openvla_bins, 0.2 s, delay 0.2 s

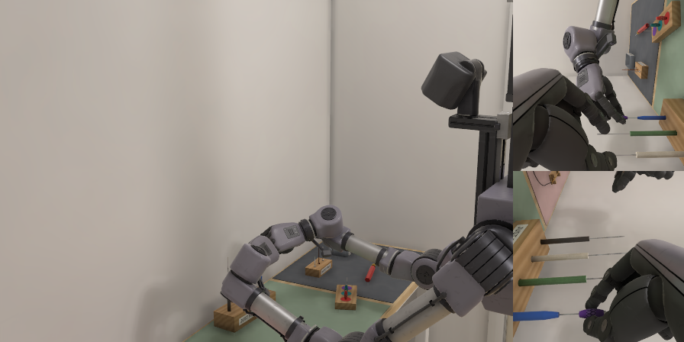R 13 247 2022, -72 52 45, -57 -9 -81, 0, tips 14 36 124, 21 56 125, 5 44 68, -12 41 60, -27 39 54. L -9 245 1834, -41 36 84, -72 43 -54, 10, tips 15 -29 125, 22 -64 126, 5 -44 74, -11 -40 66, -27 -37 59. Base. Camera 882, -2 -97 -24

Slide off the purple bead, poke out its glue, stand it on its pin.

128 131 129 128 128 128 0 128 128 128 128 128 128 128 128 128 128 128 128 128 128 128 128 128 128 128 128 128 26 128 128 128 128 128 128 128 128 128 128 128 128 128 128 128 128 128 128
